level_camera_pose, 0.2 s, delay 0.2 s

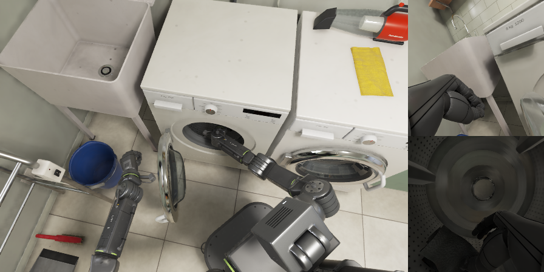R 72 1259 682, 11 87 47, 26 -49 83, 43, tips 13 11 105, 18 66 106, 4 67 106, -11 66 103, -25 67 94. L -287 926 339, 11 85 51, 46 42 -79, 0, tips 12 -35 105, 18 -43 105, 3 -41 105, -10 -42 102, -23 -44 92. Camera 1579, -3 91 42, 100 3 0
R518815420511587547526451583043t500500500i500500500m500500500r500500500l500500500 L428732335511585551546542421000t500500500i500500500m500500500r500500500l500500500

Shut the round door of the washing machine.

R518815420511588547526452584050t500496500i500506499m499504499r501505499l502504498 L428732335510585551546542421000t501495499i500503499m500501499
